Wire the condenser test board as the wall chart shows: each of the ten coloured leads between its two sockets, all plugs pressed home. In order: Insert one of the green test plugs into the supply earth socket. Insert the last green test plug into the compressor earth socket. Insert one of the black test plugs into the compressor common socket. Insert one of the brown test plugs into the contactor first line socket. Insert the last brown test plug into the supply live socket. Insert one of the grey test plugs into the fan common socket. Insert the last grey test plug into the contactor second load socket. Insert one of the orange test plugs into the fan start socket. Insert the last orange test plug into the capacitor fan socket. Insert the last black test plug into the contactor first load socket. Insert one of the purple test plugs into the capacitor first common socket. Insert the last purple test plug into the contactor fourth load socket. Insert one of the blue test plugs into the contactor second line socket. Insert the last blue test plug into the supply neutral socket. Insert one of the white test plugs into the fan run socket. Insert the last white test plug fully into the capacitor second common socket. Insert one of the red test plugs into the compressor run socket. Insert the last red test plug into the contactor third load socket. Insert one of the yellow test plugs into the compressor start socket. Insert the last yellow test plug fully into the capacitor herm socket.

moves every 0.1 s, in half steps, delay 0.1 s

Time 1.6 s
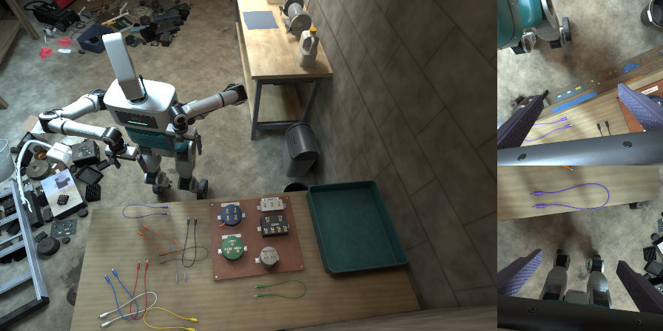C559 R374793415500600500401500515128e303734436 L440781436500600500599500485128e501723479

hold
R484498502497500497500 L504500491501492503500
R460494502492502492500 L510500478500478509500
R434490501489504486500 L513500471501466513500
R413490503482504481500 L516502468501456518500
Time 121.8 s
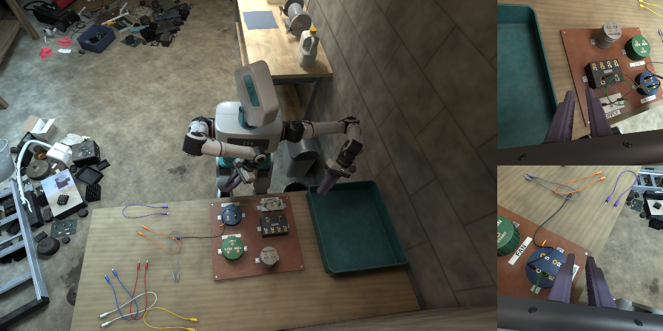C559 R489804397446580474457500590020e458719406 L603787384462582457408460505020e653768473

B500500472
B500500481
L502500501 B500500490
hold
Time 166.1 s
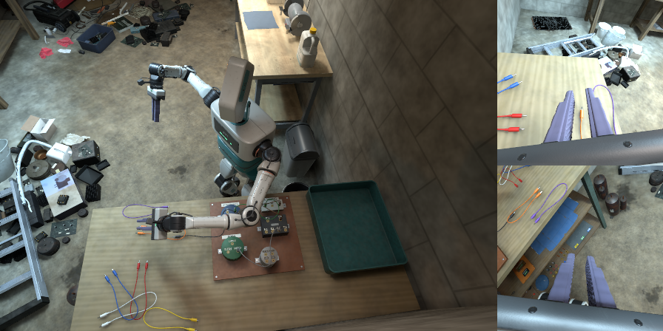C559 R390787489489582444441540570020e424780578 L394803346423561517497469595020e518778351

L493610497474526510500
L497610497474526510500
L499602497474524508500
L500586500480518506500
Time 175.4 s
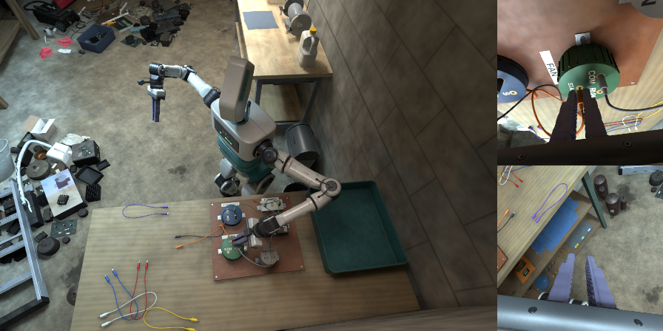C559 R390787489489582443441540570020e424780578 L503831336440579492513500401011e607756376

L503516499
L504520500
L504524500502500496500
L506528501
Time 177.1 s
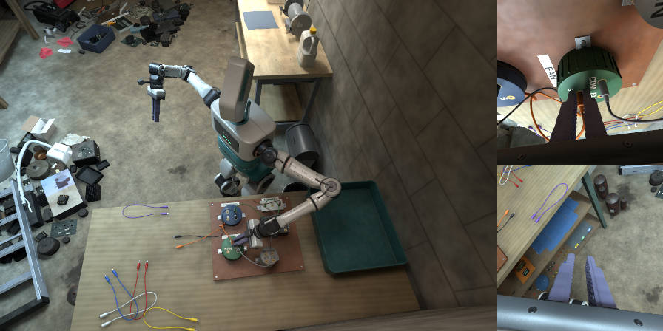C559 R390787489489582443441540570020e424780578 L502833336437577491513499401011e607755376

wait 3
L500502500500500500510
L500502500500500500509
hold
hold
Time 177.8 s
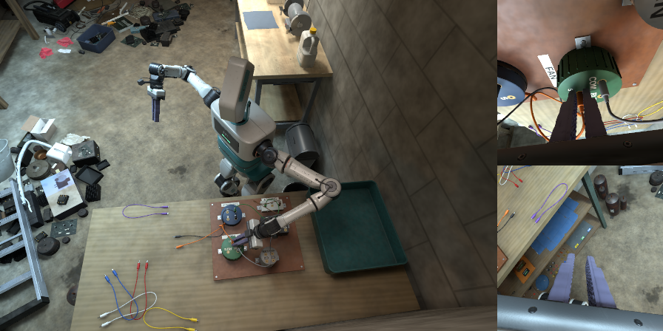C559 R390787489489582443441540570020e424780578 L503833336437577492512500401011e607755376

L500502500
hold
L502498501
L515482500
L532458501498498499500
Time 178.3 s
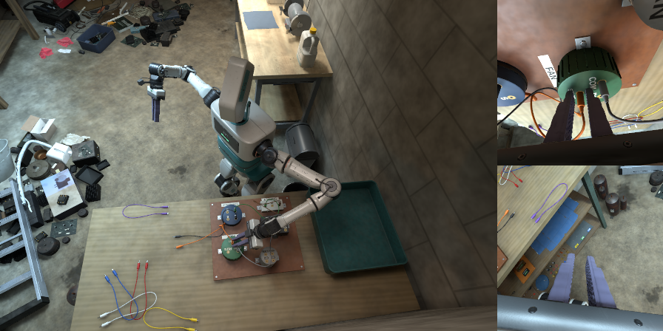C559 R390787489489582444441540570020e424780578 L503833336437577492512500401020e607755377

L552436506
L562422508500502500500
L559414509494508499500e533494569
L549408509486514498500e528506561
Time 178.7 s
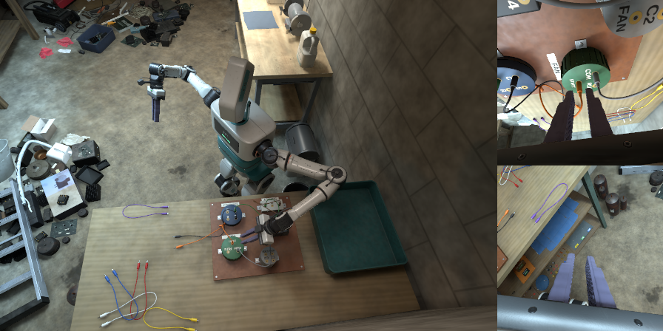C559 R390787489489582443441540570020e424780578 L515818337437577490512498401020e613751389

L530400507472528494500
L508396501460540491500
L474406499454546490500
L444422499452548490500
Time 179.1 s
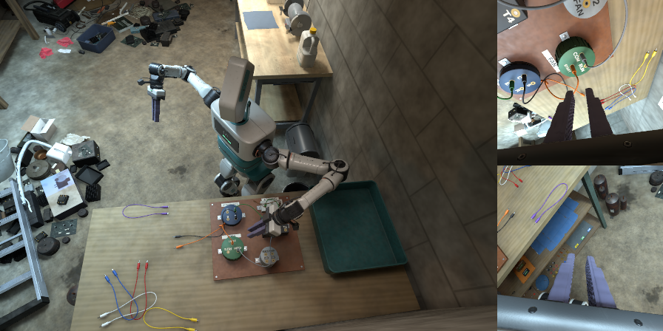C559 R390787489489582443441540570020e424780578 L520795338438577486489473404020e618752398

L416452497452546490500e467514422
L396480497453546492500e456522408
L388496496453546492500e442530400
L388498496450546493500e428540400
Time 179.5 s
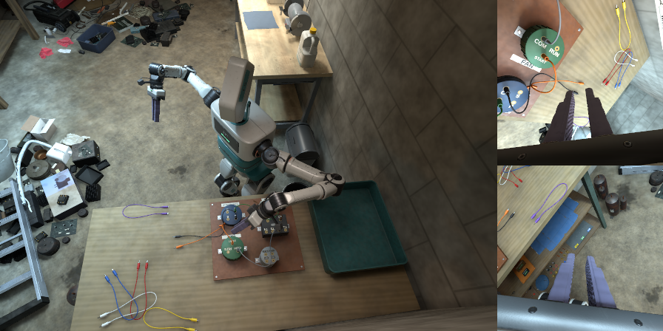C559 R390787489489582444441540570020e424780578 L497787338438576479451442435020e607756376

R500502500 L387498498450546493500
L390500497453546492500
L390500497453546492500
L390500497451546491500
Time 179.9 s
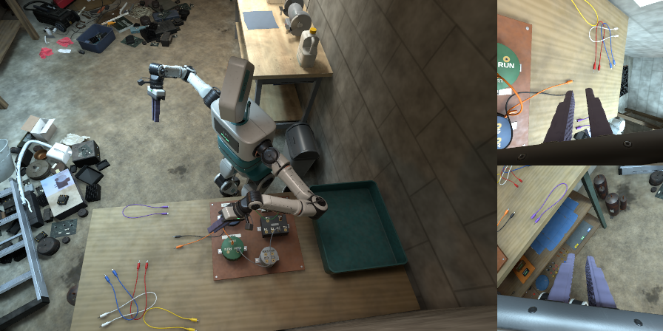C559 R390787488489582444441540570020e424780578 L472787337435572476431430481020e584771355

L390504497450546493500e391542456
L392514498450544493500
L411540498450544493500
L437572498451546491500
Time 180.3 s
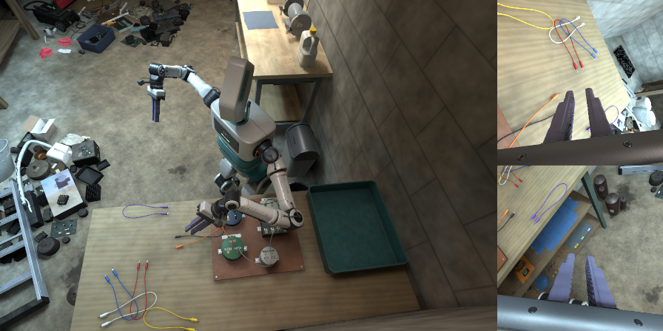C559 R390788489489582444441540570020e424780578 L449791336430567473428438533020e563779348

L466594498453546492500
L487606499453544492500
L500610500453544492500
L504610502453546492500
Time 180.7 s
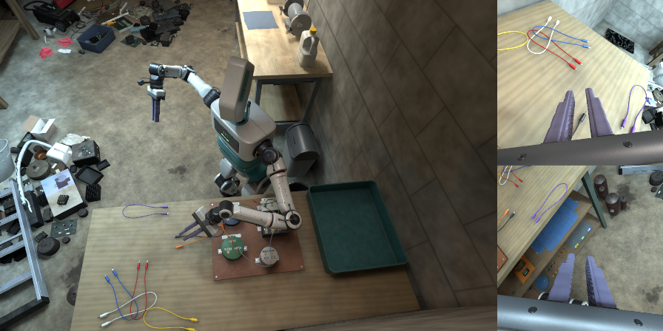C559 R390787489489582444441540570020e424780578 L444810336426563475441459570020e566784349

L503608499453546492500
L503606499454544490500e516510507
L502592501464534493500
L503570499476524496500
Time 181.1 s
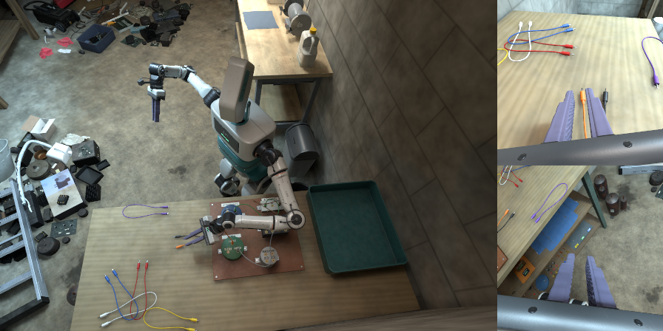C559 R390787489489582444441540570020e424780578 L444836336422559479470494595020e572788352

L502542501486514496500
hold
hold
hold
L484504497501496498506
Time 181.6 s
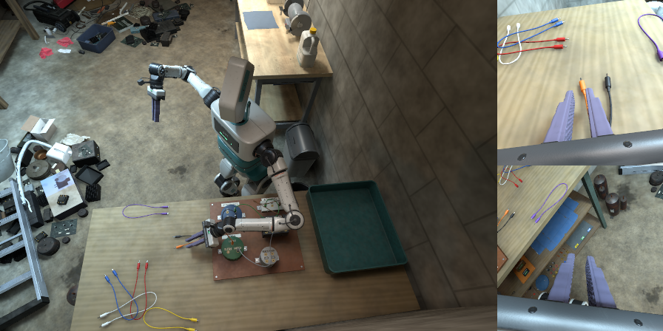C559 R390787489489582443441540570020e424780578 L445841336422559481476501597020e572789352

L467510496501492498500
L457518494502490495500
L455524493503488493500
L465526495502488495500
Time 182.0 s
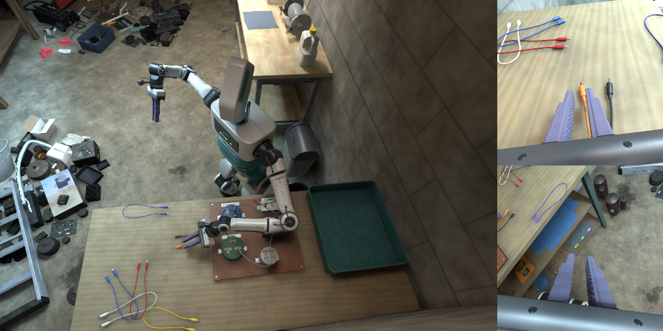C559 R390787489489582444441540570020e424780578 L439844335424561478472500596021e565794352

L477526497502492496500
L490520498
L496514500
L500506500
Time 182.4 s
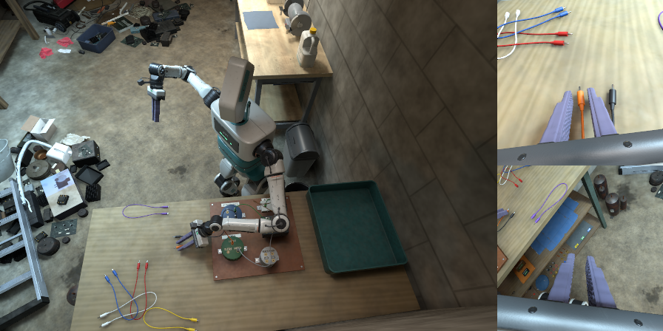C559 R390787489489582444441540570020e424780578 L433849334427564474466499594026e557800352

hold
hold
hold
L500500500500500500474
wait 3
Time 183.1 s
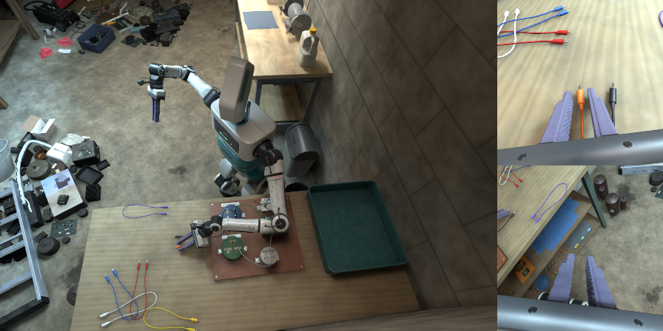C559 R390787489489582444441540570020e424780578 L433850335427564474466500594026e557800352

hold
hold
L500486500502498501500
L500460500504496502500
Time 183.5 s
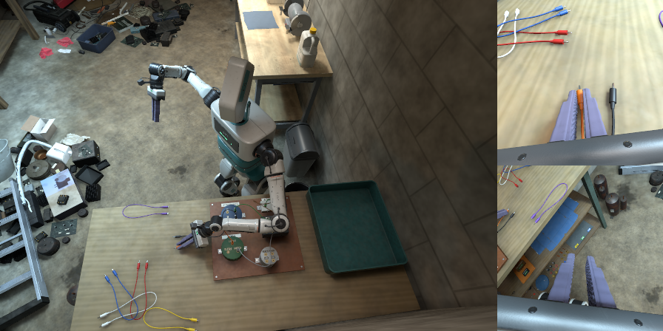C559 R390787489489582444441540570020e424780578 L433849335427564474466499594011e557800352

L501430498511488500500e497472488
L501408498523474502500e487468485
L502398501534466502500
L504396502538464504500
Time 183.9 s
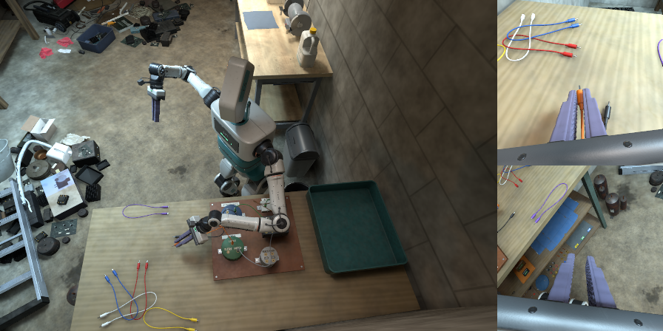C559 R390787489489582444441540570020e424780578 L433830334431567473450483585011e554794350

L507394499538462504500
L514396498538462504500
L530404496538462504500
L551412494538460504500
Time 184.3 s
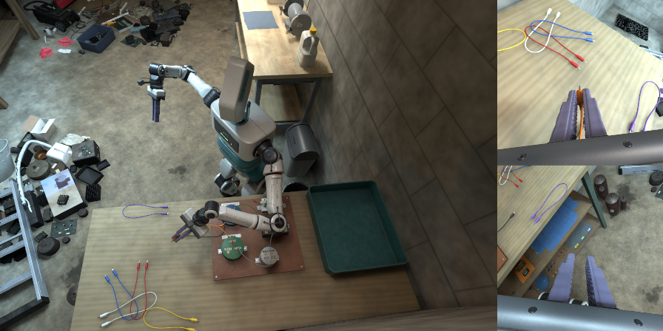C559 R390787489489582444441540570020e424780578 L436809334436572474432462563011e549789348

L572430491538460504500
L589452487539462502500
L601472486540462503500
L606486488540460505500
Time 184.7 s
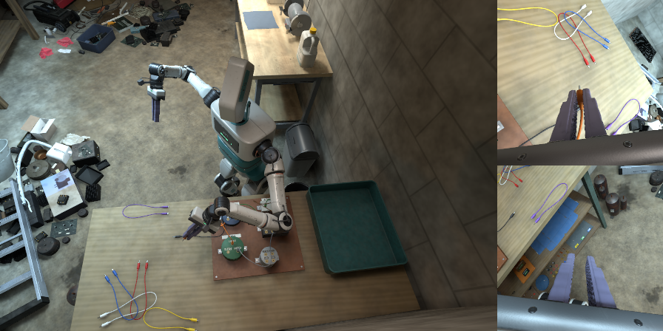C559 R390787489489582443441540570020e424780578 L456795332442578478419445520011e559781347

L609494487538460504500e598468522
L609500487539462502500
L609502487540462503500
L609502487540462503500
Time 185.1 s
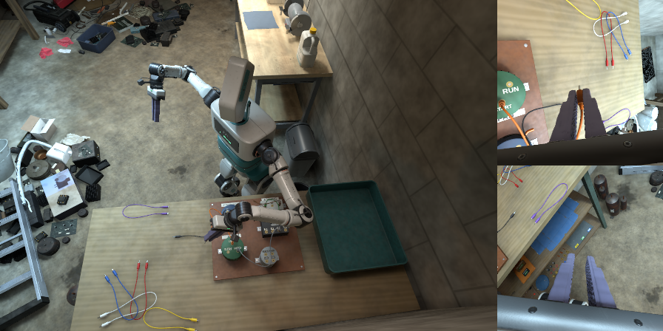C559 R390787489489582443441541570020e425780578 L477794330445582484420442484011e576776352

L607502486539462502500
L606500488538462504500e586424573
L606500488538460504500
L607502486538460504500
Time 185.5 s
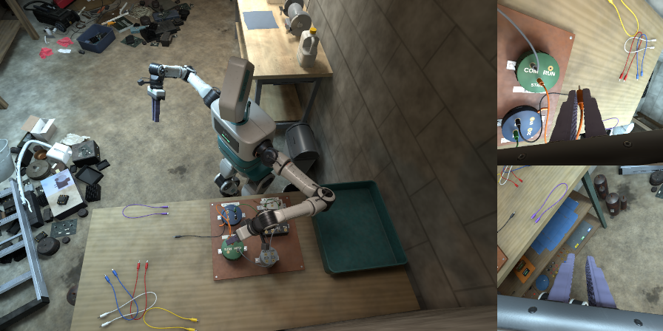C559 R390788489489582443441541570020e425780578 L501794327446584492433451444011e598760366

L606506488539462502500
L603510489539464502500
L602522488539462502500
L597536489539462502500
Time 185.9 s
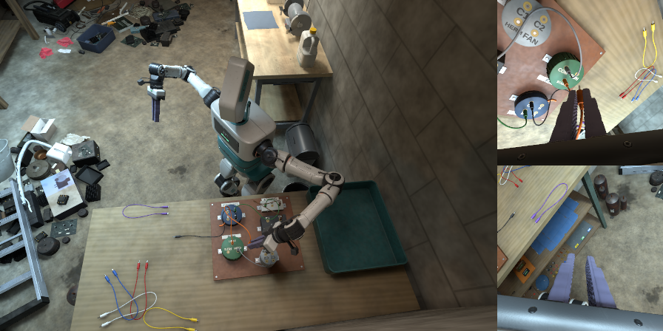C559 R390787489489582443441540570020e424780578 L527796324444583501459474413011e610749383

L585552492536464503500
L567568493534466502500
L544568495526474501500e504510502
L523560497515484500500
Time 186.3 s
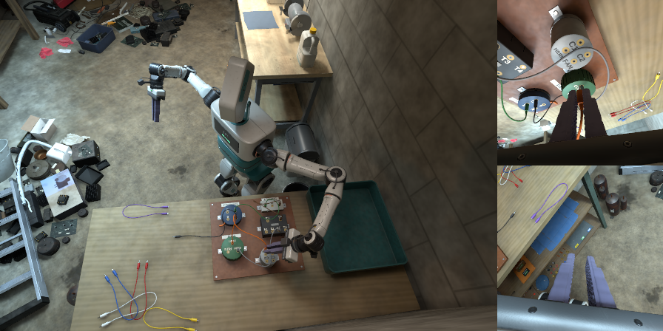C559 R390787489489582443441540570020e424780578 L542808322441580507481495402011e611748386

L510546498507492499500
L503530499503496499500
L500516500
L499506502
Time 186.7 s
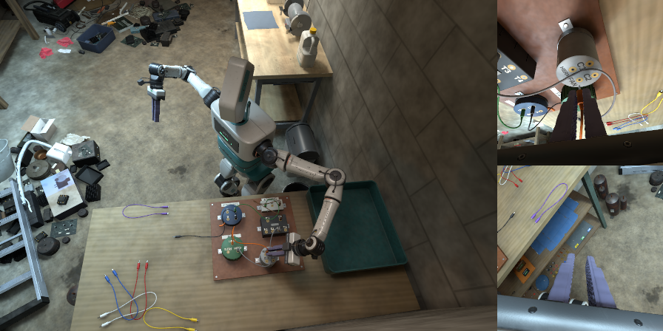C559 R390787489489582443441540570020e424780578 L544817322440580508487500401011e611750385

hold
hold
hold
hold
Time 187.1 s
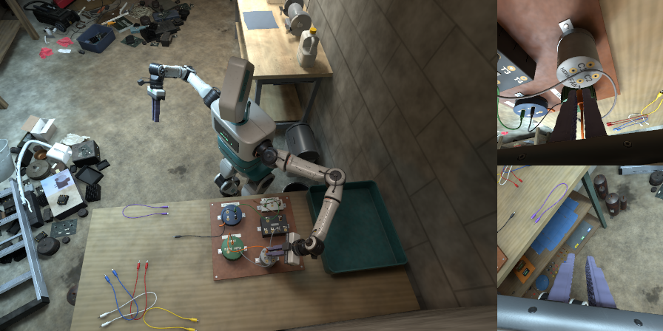C559 R390787489489582444441540570020e424780578 L543817322440580508487500401011e611750386

hold
hold
hold
hold
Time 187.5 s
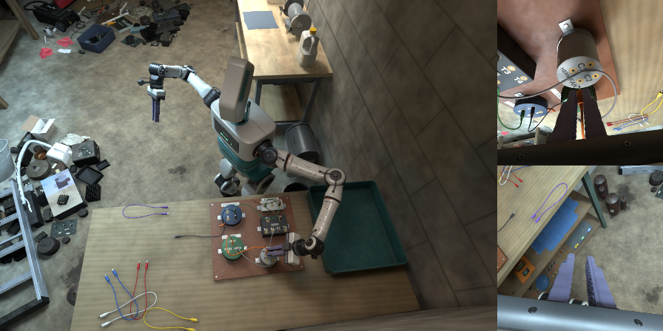C559 R390787489489582444441540570020e424780578 L543817322441580508487500401011e611750386

hold
L499504497
L500508496
L499510497
L498508499
L500508500
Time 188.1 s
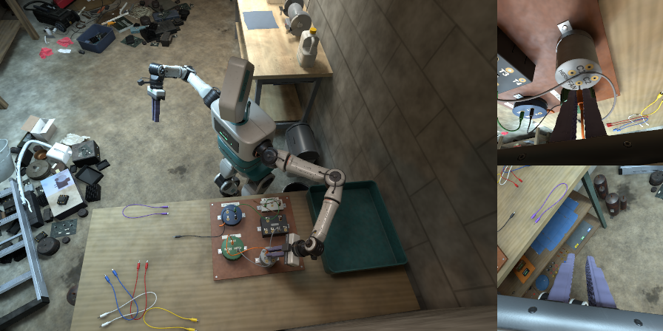C559 R390787489489582444441540570020e424780578 L543819322440580508487500401011e611750385

L500510500
L500512500
L500512500
L500514500
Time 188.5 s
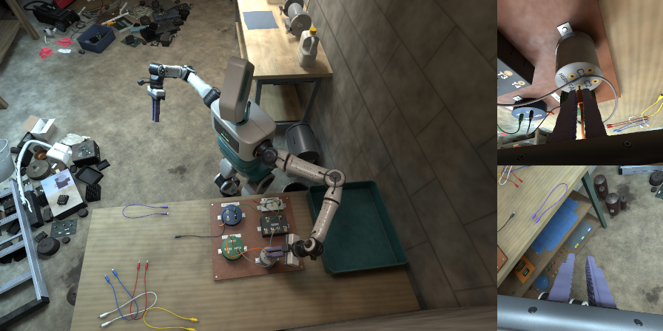C559 R390787489489582443441540570020e424780578 L543821322440580508487500401011e611750384

L500516500
L503516499
L503518499
L503522499500500496500
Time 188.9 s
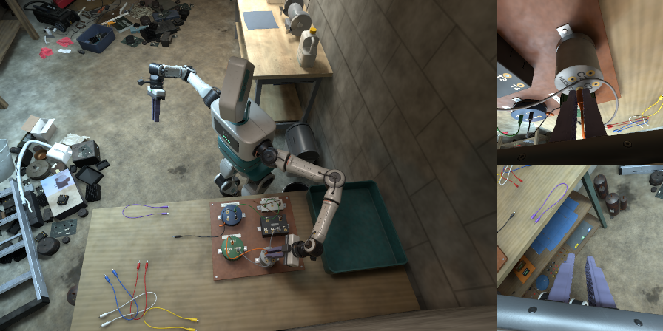C559 R390787489489582443441541570020e424780578 L543822322439579508487500401011e611751384

L504526500
L505526498
L507526499
L507530499
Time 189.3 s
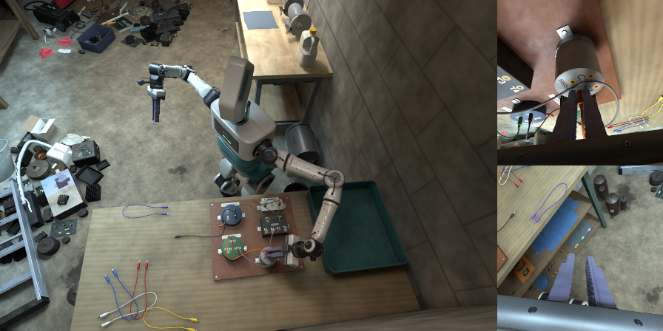C559 R390788489489582443441541570020e424780578 L543823322439579508487499401011e611751384

L507534499
L509536500
L510538498
L510542498
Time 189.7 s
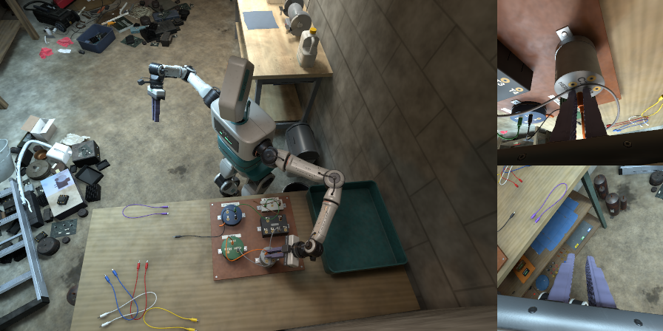C559 R390788489489582443441541570020e424780578 L543824322438578507487499401011e611751384

L502504496500500500500
hold
hold
hold
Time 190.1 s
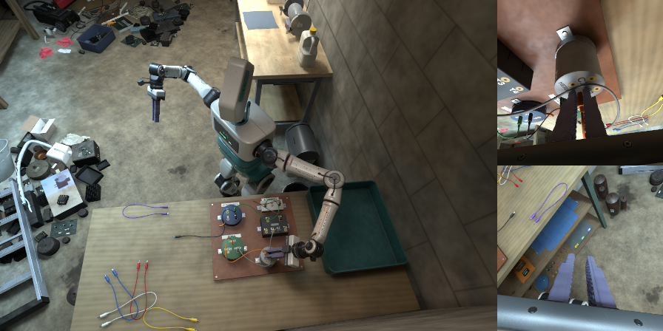C559 R390788488489582444441540570020e424781578 L543824322438578508487500401011e611751384

hold
hold
hold
hold
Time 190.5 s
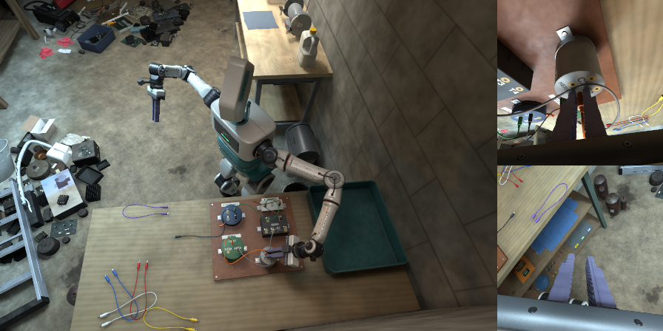C559 R390787489489582443441540570020e424780578 L543824322438578508487500401011e611751384

L500500500500500500500
hold
hold
hold
L500500500500500500510
L500500500500500500509
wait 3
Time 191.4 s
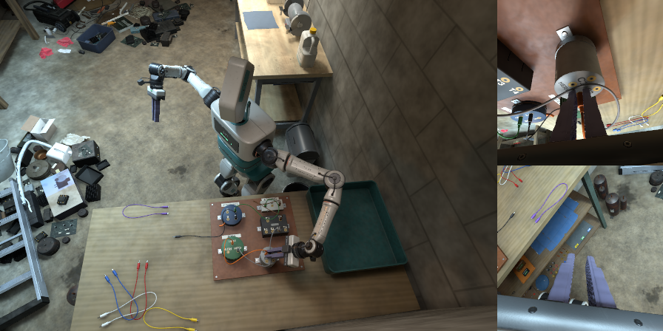C559 R390787489489582444441540570020e424780578 L543824322438578508487500401014e611751384

hold
L505496498
L520478496
L536456492
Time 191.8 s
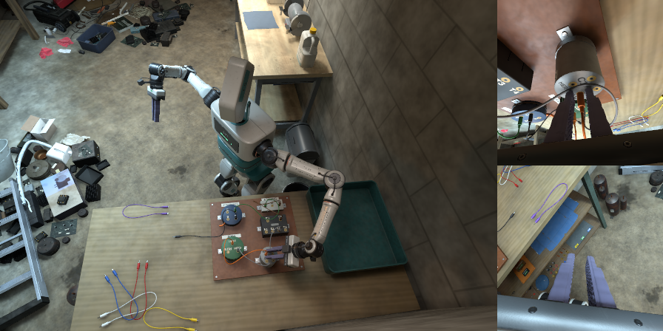C559 R390787489489582444441540570020e424780578 L544823321438578508487500401020e611751385

L554436491
L562420493498500499500
L555410494494506499500
L541406496485514500500e504490515
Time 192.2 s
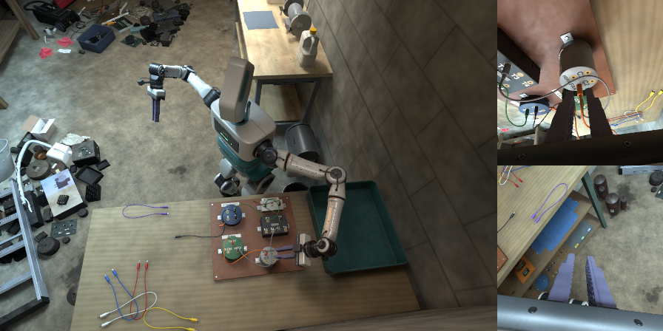C559 R390787489489582444441540570020e424780578 L556808320438578507487498401020e612747389

L505408502473524501500e506494516
L467416509464532502500e507496518
L430446519461536500500e508502517
L406476524458536501500
